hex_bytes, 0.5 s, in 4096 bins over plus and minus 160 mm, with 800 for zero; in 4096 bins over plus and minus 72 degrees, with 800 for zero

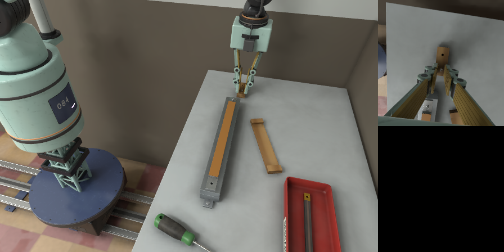R 198 559 816, 0 100 0, 96 0 -27, 18. Camera 600, 0 68 73, 100 1 0

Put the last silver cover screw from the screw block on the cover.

7FD7FE7FF800800800F58
